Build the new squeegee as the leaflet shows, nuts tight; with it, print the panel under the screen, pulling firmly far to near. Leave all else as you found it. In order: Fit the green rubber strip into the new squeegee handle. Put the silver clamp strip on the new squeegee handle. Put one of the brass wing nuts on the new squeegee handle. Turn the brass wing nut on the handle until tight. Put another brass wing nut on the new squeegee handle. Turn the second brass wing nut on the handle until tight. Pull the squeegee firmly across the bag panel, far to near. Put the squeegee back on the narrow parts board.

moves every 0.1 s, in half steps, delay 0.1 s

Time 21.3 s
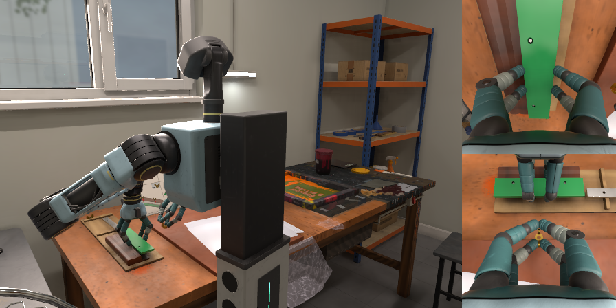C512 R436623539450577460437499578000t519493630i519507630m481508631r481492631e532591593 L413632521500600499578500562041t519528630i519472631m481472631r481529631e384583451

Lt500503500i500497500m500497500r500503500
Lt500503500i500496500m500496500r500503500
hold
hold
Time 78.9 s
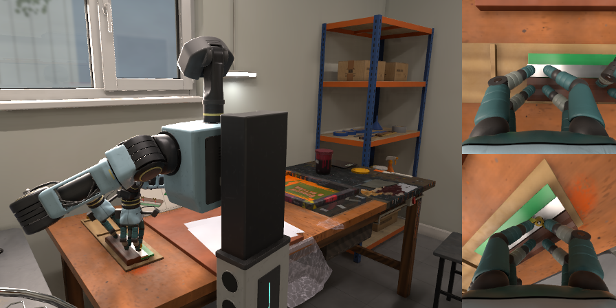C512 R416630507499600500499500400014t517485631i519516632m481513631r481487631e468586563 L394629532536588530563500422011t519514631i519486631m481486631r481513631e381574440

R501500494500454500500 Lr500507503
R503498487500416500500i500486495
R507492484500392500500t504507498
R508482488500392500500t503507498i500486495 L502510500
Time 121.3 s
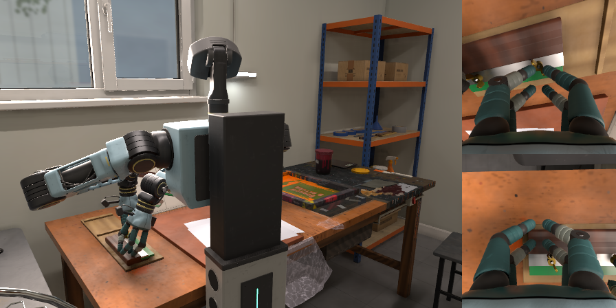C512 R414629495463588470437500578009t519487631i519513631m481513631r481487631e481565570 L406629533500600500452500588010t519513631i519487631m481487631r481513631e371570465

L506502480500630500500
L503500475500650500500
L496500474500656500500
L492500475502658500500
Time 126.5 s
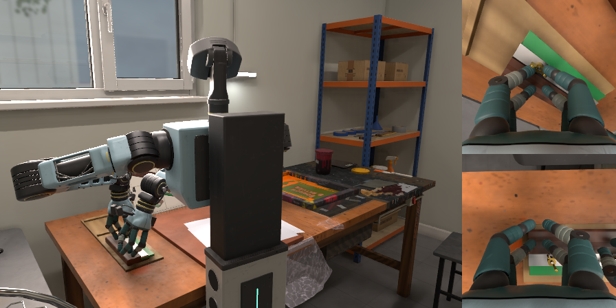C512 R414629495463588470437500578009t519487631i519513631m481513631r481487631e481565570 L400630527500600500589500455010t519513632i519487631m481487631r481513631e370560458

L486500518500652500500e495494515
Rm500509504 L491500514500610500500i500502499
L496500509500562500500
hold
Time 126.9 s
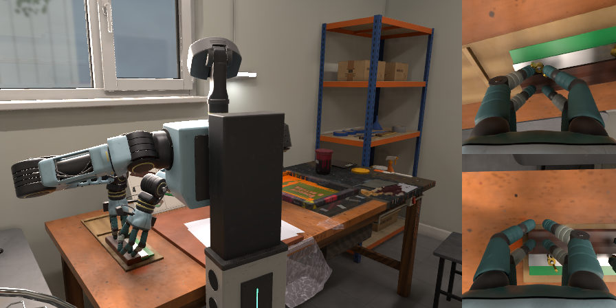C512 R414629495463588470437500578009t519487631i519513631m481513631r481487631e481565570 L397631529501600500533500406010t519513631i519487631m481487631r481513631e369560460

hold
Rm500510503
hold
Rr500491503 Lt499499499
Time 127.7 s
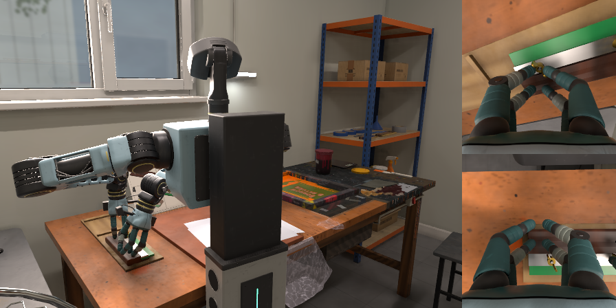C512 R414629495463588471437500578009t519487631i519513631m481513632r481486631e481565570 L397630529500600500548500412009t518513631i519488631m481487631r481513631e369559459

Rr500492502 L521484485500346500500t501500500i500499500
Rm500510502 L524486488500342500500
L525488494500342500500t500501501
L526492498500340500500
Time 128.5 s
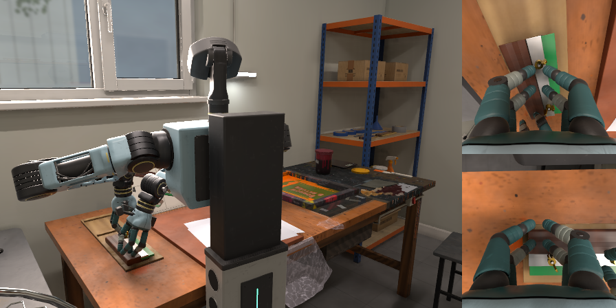C512 R414629495463588470437500578009t519487631i519513631m481513631r481487631e481566570 L404627527500600500578500563010t518513631i519487631m481487631r481513631e370563460

L511500522500340500500e501520524
L508500525500340500500e501520524
L501508524500340500500
Rm500509503 L497520523500342500500
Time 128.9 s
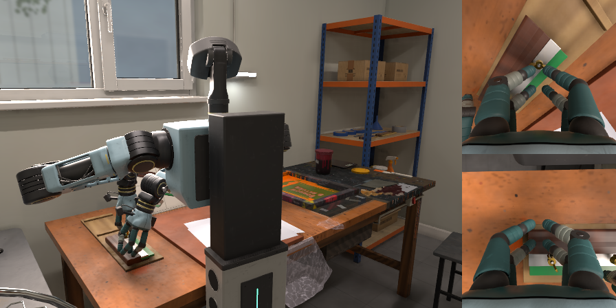C512 R414629495463588470437500578009t519487631i519513631m481513631r481487631e481565570 L406627531500600500500500600010t518513631i519487631m481487631r481513631e370566464

L495524515500394500500
L500518502500488500500
L506508488500576500500
L507502478500630500500
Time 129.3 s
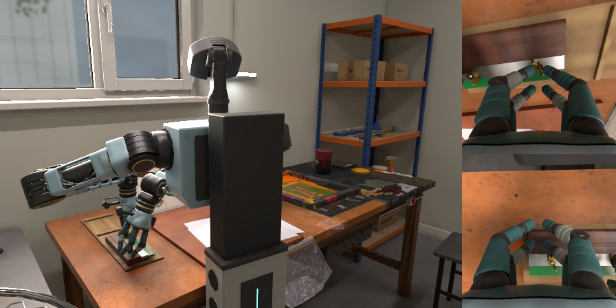C512 R414629495463588470437500578009t519487631i519513631m481513631r481487631e481565570 L406630533500600500456500590010t518513631i519487631m481487631r481513631e371569465

L503500475502650500500
L498500474502656500500
L493500477500658500500
L487500478500660500500
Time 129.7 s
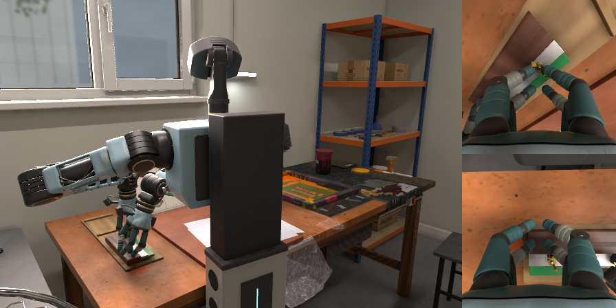C512 R414629495463588470437500578009t519487631i519513631m481513631r481487631e481565570 L406631529500600500525500597011t519514631i519486631m481487631r481513631e370566463

L484500483500660500500
L481500488500660500500i500501500
L478500493500660500500t500499499
L475500497500660500500
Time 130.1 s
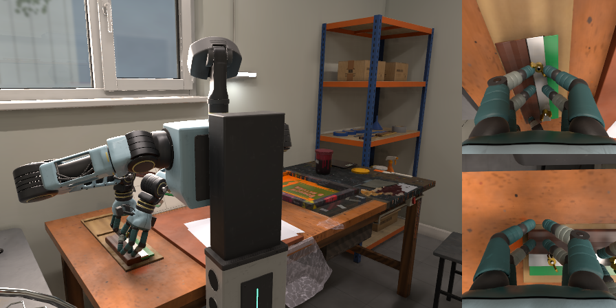C512 R414629495463588470437500578009t519487631i519513631m481513631r481487631e481565570 L404631526500600500591500541011t518514631i519486631m481487631r481513631e370562459

L476500503500660500500i500502500
Rm500508504 L477500509500658500500t500499500
L481500515500658500500
L484500518500660500500e495494513
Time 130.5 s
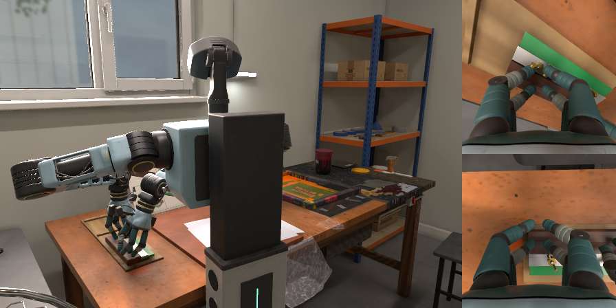C512 R414629495463588470437500578009t519487631i519513631m481513631r481487631e481565570 L399631527500600500589500454011t519514631i519487631m481487631r481513631e370560458

Rr500491503 L489500517500634500500t500498500
L494498512500586500500
Rr500492503
Rm500510503 Lt500498499
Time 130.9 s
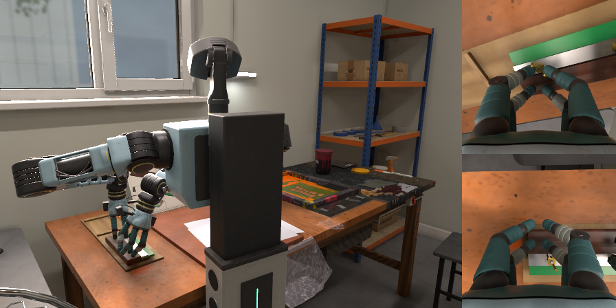C512 R414629495463588471437500578009t519487631i519513631m481512632r481486631e481565570 L397631529501600500531500405011t519513632i519487631m481487631r481513631e369560460

hold
hold
hold
L505496493500450500500i500502499
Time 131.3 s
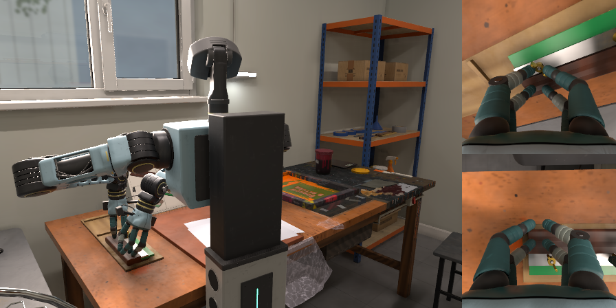C512 R414629495463588471437500578009t519487631i519513631m481513632r481487632e481565570 L397631529500600500527500404011t519513631i519487631m481487631r481513631e369560460

Rm500510502 L509494486500400500500
Rr500492502 L514488482500362500500
L520486481500348500500i500499500
L524484486500344500500t500501500i500499500
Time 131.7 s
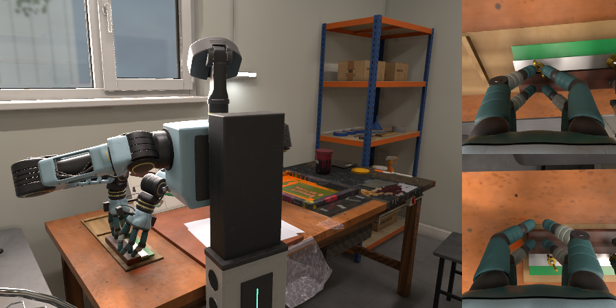C512 R414629495463588470437500578009t519487631i519513631m481513631r481487631e481565570 L398629528501600500572500431008t519512631i519488631m481487631r481513631e369559458

L524486490500342500500
Rm500509503 L526490496500342500500
L527494502500342500500
L525496509500340500500
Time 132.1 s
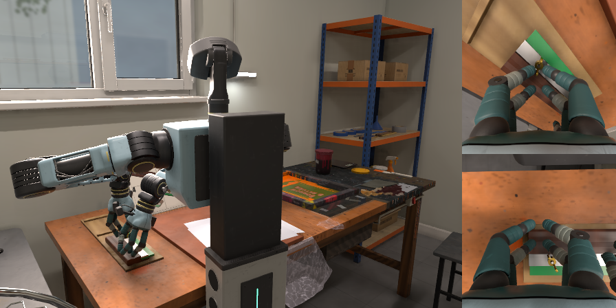C512 R414629495463588470437500578009t519487631i519513631m481514631r481487631e481565570 L402627526500600500599500512009t519513631i519487631m481487631r481513631e370560458

L523498513500340500500e499518523
Rm500508503 L519500518500340500500e500518527
L515500521500340500500
L509500523500340500500
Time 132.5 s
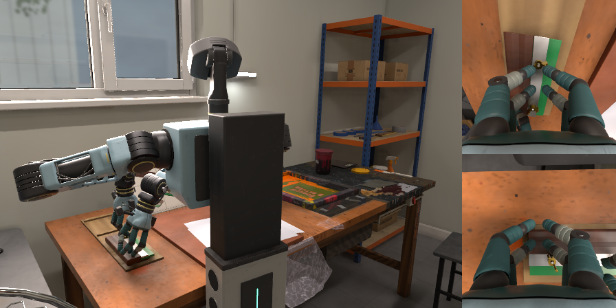C512 R414629495463588470437500578009t519487631i519513631m481513631r481487631e481565570 L405627528500600500553500585010t519513631i519487631m481487631r481513631e370563462

L505504523500342500500
L499514523500342500500
L495524522500358500500
L498520509500438500500
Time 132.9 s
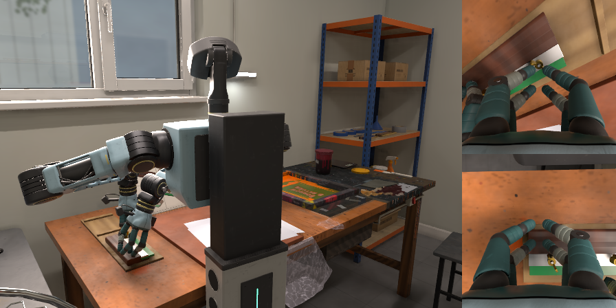C512 R414629495463588470437500578009t519487631i519513631m481513631r481487631e481565570 L406628532500600500467500594010t519513631i519487631m481487631r481513631e371568466

L503512495500532500500
L507504484500604500500
L505502478500638500500
L501500475500648500500
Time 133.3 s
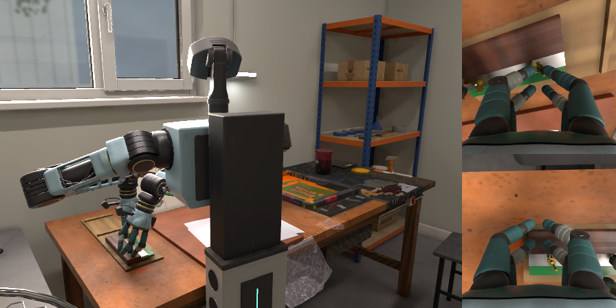C512 R414629495463588470437500578009t519487631i519513631m481513631r481487631e481565570 L406631532500600500481500598010t519513631i519487631m481487631r481513631e370567465

L496500474500652500500
L491500477500652500500t500500501i500501500
L487500480500654500500
L482500484500654500500
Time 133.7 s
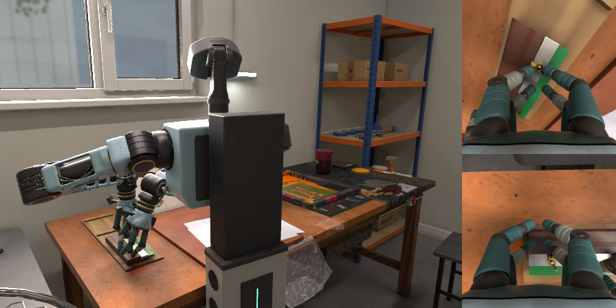C512 R414629495463588470437500578009t519487631i519513631m481513631r481487631e481565570 L405631528500600500561500579011t519514631i519486631m481487631r481513631e370564461

L481500488500654500500
L478500493500654500500
L477500499500654500500t499499499i500502500
L477500505500654500500
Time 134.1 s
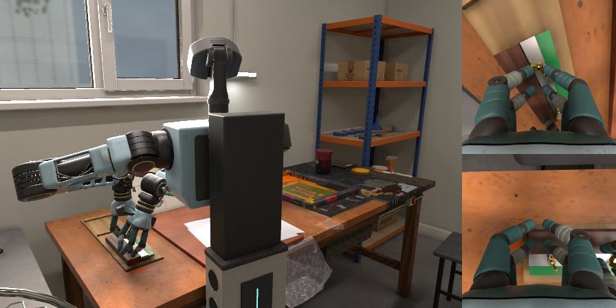C512 R414629495463588470437500578009t519487631i519513631m481513631r481487631e481565570 L402631526500600500599500516011t519514632i519486631m481487631r481513631e370561459

L479500509500646500500e497488503
Rm500508503 L485500507500606500500
L493500506500560500500
Lt500497499
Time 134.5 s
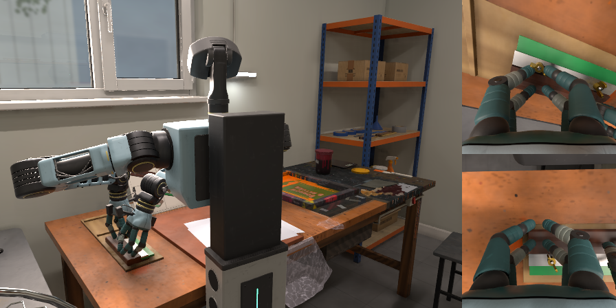C512 R414629495463588470437500578009t519487631i519513631m481513631r481487631e481565570 L399631527500600500578500438013t519515631i519486632m481487631r481513631e369559458

L500500500i500503499
hold
Lt499496499
Lt498496499
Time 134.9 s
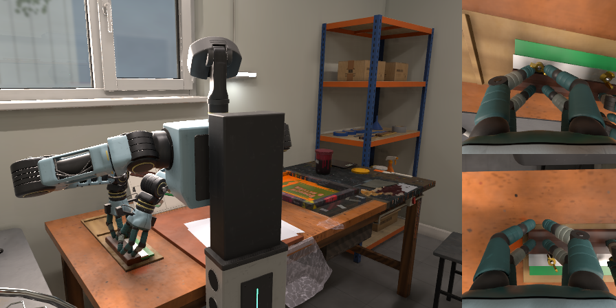C512 R414629495463588470437500578009t519487631i519513631m481513631r481487631e481565570 L398631527500600500574500433012t519515631i519486632m481487631r481513631e369559459

Rr500492503 L505498497500474500500
L513496493500428500500t498495499
L519492492500384500500i500504499
L523486495500358500500
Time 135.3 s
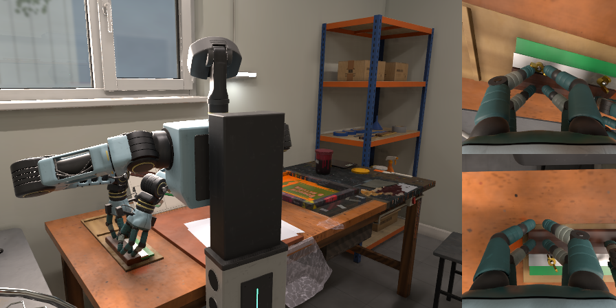C512 R414629495463588470437500578009t519487631i519513631m481513631r481487631e481565570 L399631527500600500583500444011t518514631i519486632m481487631r481513631e369559458

L526482498500346500500i500503499
L527484502500342500500t501500500i500500499
L524488507500342500500t501503500i500498500
L522492514500342500500e499516523
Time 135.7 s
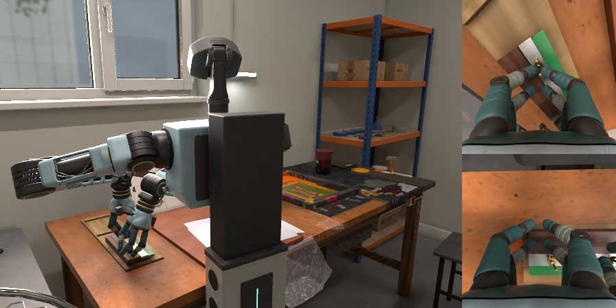C512 R414629495463588470437500578009t519487631i519513631m481513631r481487631e481565570 L403628526500600500594500533005t518510631i519489630m481487631r481513631e370561459

L518496516500340500500e499518525
L515498521500340500500e500520527
L509498523500340500500
L506498525500342500500
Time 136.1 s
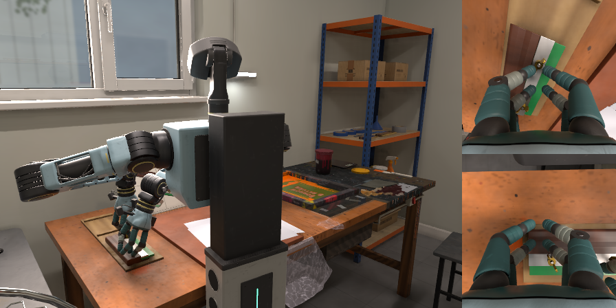C512 R414629495463588470437500578009t519487631i519513631m481513631r481487631e481565570 L406627529500600500533500594009t518513631i519488631m481487631r481513631e370564463

L499500523500342500500
L495500524500342500500
L488508521500340500500
L485520516500340500500
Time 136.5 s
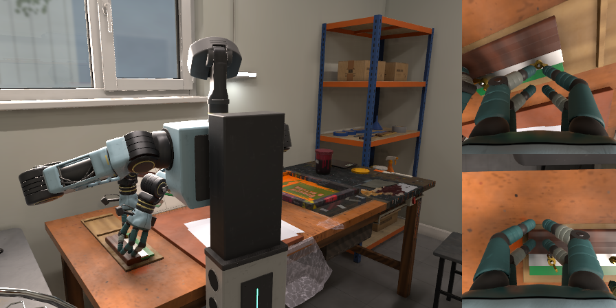C512 R414629495463588470437500578009t519487631i519513631m481513631r481487631e481565570 L406627533500600500447500585009t518513631i519488631m481487631r481513631e370568466

L488524511
L501522504500486500500
Rm500507503 L509514496502570500500
L515504486502622500500i500499501
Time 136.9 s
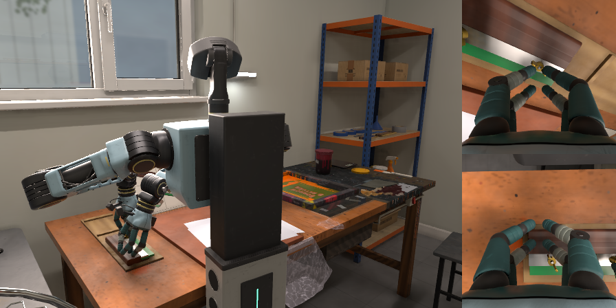C512 R414629495463588470437500578009t519487631i519513631m481513631r481487631e481565570 L404630535500600499415500552010t519513631i519487631m481487631r481513631e371570467

L516500480502642500500
L513500477500650500500t499499500e493478489
L507500476500652500500i500502500e493474487
Rr500492502 L502502473500654500500t498498500
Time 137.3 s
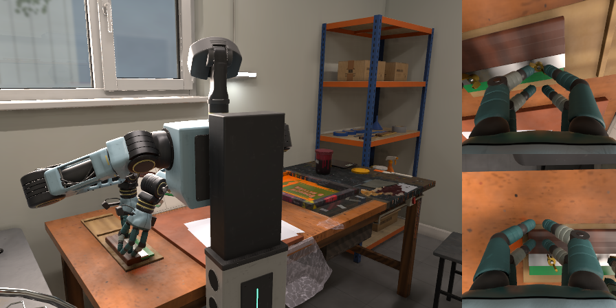C512 R414629495463588470437500578009t519487631i519513631m481513631r481487631e481565570 L406630533500600500464500593013t520515631i519485632m481487631r481513631e370568465

L497502478500628500500t498497500
L497502486500584500500i500503499
Rm500508502 L498502492500544500500t497496499i500504499
hold
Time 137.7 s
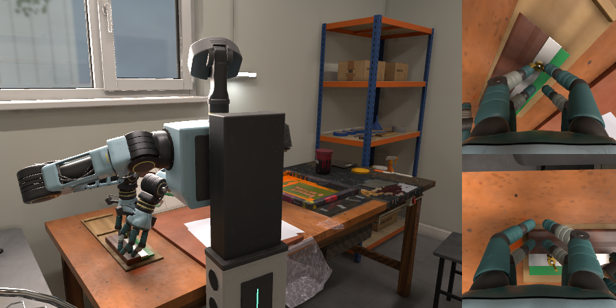C512 R414629495463588471437500578009t519487631i519513631m481513631r481487631e481565570 L406630529500600500536500593014t522515632i519484632m481487631r481513631e370564463

L498502498t496496499i500505499
Lt495495498i500506498
hold
Rr500493503 L498502498500510500500
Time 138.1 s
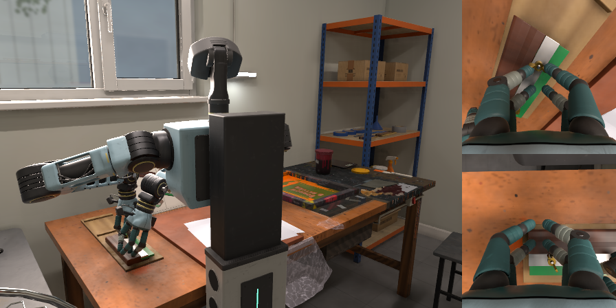C512 R414629495463588470437500578009t519487631i519513631m481513631r481487631e481565570 L406630529500600501539500592014t521515632i519485632m481487631r481513631e370564463

L497502495500532500500t495494498i500507498
Rm500507503 L494502493500552500500t494494498
L494502493498550500500t494493498i500508498
Lt494493497i500508497
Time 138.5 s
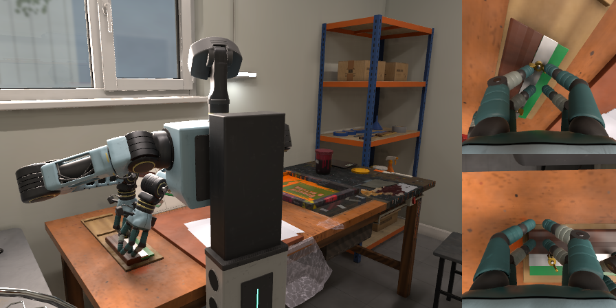C512 R414629495463588470437500578009t519487631i519513631m481514631r481487631e481566570 L406630528500600501549499587014t521515632i519485632m481487631r481513631e370564462

Li500509497
Rr500492502 L500502498500512500500t494492497
Li500509497
Rm500506502 Lt493491497
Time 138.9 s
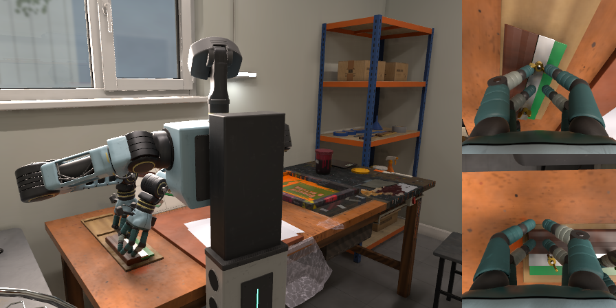C512 R414629495463588470437500578009t519487631i519513631m481513631r481487631e481565570 L406630528500600500559500581014t520515632i519485632m481487631r481513631e370563462

Lt493491496i500510496
L500502502500484500500t493490496
L504502507500442500500i500511496
L507498513500408500500
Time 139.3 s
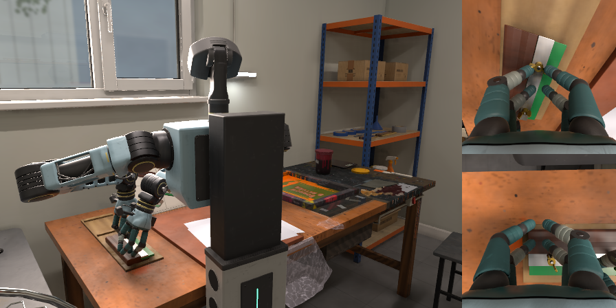C512 R414629495463588470437500578009t519487631i519513631m481513631r481486631e481565570 L406630528500600501554500584014t518515632i519485631m481487631r481513631e370564462

L508492517500388500500t496490496i500511496
R505500503500502500500r500494502 L504480507500404500500t499503497i500498497m500487500r500512500
R510480508m500507503 L498464492500442500500t500519499i500481499m500476500r500524500
R521456528498514500500t500488500i500512500m500521501r500481501 L490464484500494500500t500535500i500462500m500466500r500534500
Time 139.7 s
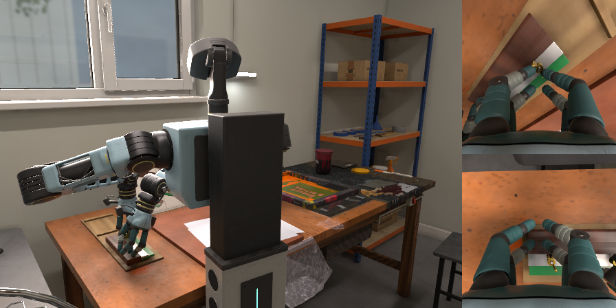C512 R414629495464588471438500578009t519487631i519513631m481514631r481485631e482565570 L406629530500600500502500600011t514514629i519487629m481481631r481518632e370565463

R531436557492532500500t500483500i500517500m500522499r500481499 L485476487500540500500t502543501i500456501m500462499r500538499
R542434587485554497500m500511498r500489499 L481490496498572500500t504529501i500467500m500472499r500528499
R548440614479572497500m500502499r500498499 L478500503498592500500t504516500r500517499
R551446628473584498500 L477504505500598500500t503505500
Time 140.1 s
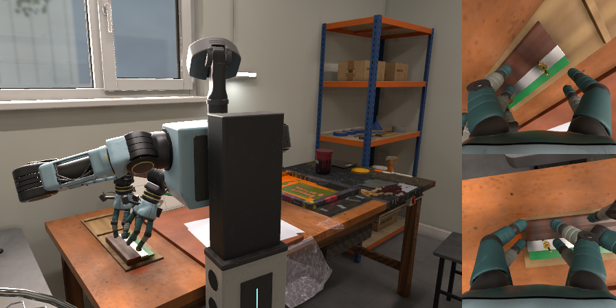C512 R418621503460587473450503586038t519473631i519526631m481533632r481468632e486563578 L404625528500600500516500599094t515556631i519446632m481445632r481554632e369562461

R553450636469590501500 L477504505500596500500i500497500m500497500
R555450635468590503500m500499499 L480504504500582500500
R556452637464590504500 L484504504500566502500
R556452637461588507500 L490502502500546502500
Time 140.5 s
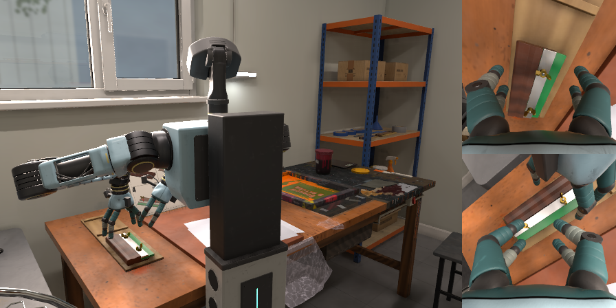C512 R427612527447583482500522598043t519470631i519530631m481531631r481469631e510564595 L399626530500600500567500574107t518561631i519438631m481438631r481562631e369561460

R556454639459588509500
R556454639456586512500 L498500500500512500500
R556454639454584513500
R556454639450582515500
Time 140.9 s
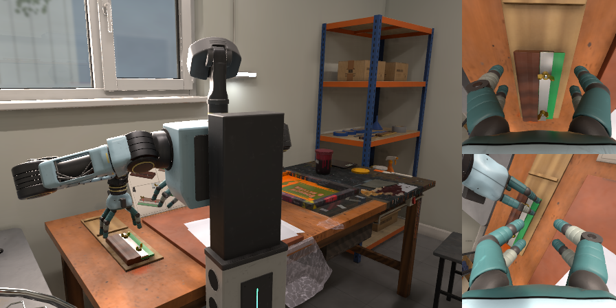C512 R436604549436576491542545579043t519470631i519530631m481530631r481469631e535566599 L398626530500600500578500563107t518561631i519438631m481438631r481562631e369561460

R554454640449580518500
R556454639445578521500
R556452639444576523500
R553454636442570523500
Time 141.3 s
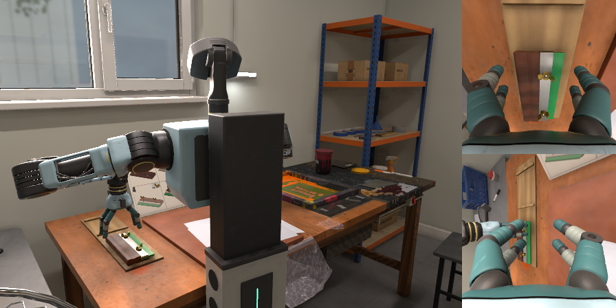C512 R444596572427568500563568537043t519470631i519530631m481530631r481469631e559565596 L398626530500600500578500562107t518561631i519438631m481438631r481562631e369561460

R551456626444564525500
R543462609452554523500
R536468588461544519500
R524478562473530514500
